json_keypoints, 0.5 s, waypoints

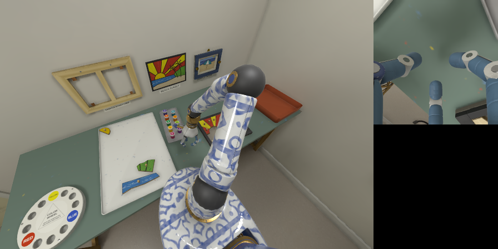R 377 -97 94, -8 20 -98, 29 -93 -21, 39, tips 0 -28 147, 24 14 146, -24 14 146. Base. Head -29 51. Camera 7 114 800, 55 -31 -78, -48 -87 0
{"arm": {"points": [386.1, -121.3, 210.8, 368.1, -69.6, 100.0, 385.4, -124.8, 87.3], "thumb": [0.0, -27.9, 146.6], "index": [23.5, 13.5, 146.2], "middle": [-24.1, 14.1, 146.3]}, "base": [0.0, 0.0, 0.000], "head": [-0.506, 0.888]}

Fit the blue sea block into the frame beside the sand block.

{"arm": {"points": [380.9, 40.0, 210.0, 333.6, 75.6, 101.5, 379.1, 39.9, 86.4], "thumb": [0.0, -27.4, 146.5], "index": [23.7, 13.5, 146.1], "middle": [-24.7, 13.7, 146.3]}, "base": [0.1, -0.1, 0.000]}
